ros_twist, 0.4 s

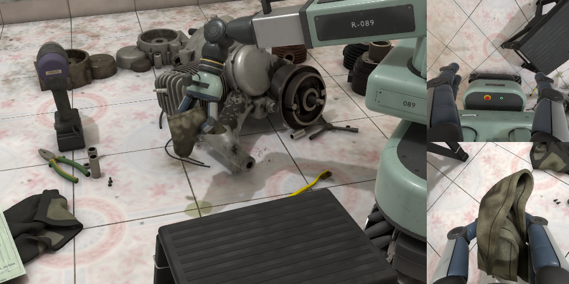R 256 -660 200, 58 2 -82, -7 -99 -8, 13, tips 0 -13 144, 12 15 147, -12 20 146. L 529 -7 525, 0 0 -100, 0 -100 0, 126, tips 0 75 145, 12 -74 147, -12 -74 147. Camera 1155 -11 895, -70 -46 -54, -53 85 -3

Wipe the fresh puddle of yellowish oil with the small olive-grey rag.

right_twist: {linear: {x: 0.107, y: -0.152, z: -0.144}, angular: {x: -0.24, y: -0.40, z: -0.09}}
right_gripper: {position: 0.000}
right_thumb: {thumb_x: 0.000, thumb_y: 0.000, thumb_z: 0.000}
right_index: {index_x: 0.000, index_y: 0.000, index_z: 0.000}
right_middle: {middle_x: 0.000, middle_y: 0.000, middle_z: 0.000}
left_twist: {linear: {x: 0.000, y: 0.000, z: 0.000}, angular: {x: 0.00, y: 0.00, z: 0.00}}
left_gripper: {position: 0.126}
left_thumb: {thumb_x: 0.000, thumb_y: 0.000, thumb_z: 0.000}
left_index: {index_x: 0.000, index_y: 0.000, index_z: 0.000}
left_middle: {middle_x: 0.000, middle_y: 0.000, middle_z: 0.000}
